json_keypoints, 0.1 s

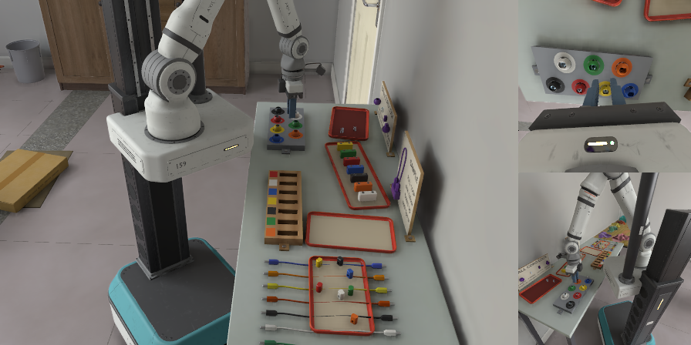R 59 413 82, 0 0 -100, 89 -47 0, 21. Base. Camera 1222 -523 846, -68 47 -56, 57 82 0
{"arm": {"points": [58.9, 413.5, 201.8, 41.0, 422.4, 81.8, 76.9, 403.6, 81.8]}, "base": [0.0, 0.0, 0.000]}

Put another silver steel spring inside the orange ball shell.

{"arm": {"points": [86.9, 460.8, 203.1, 69.1, 469.7, 83.0, 105.0, 450.8, 83.2]}, "base": [-0.1, 0.0, 0.000]}
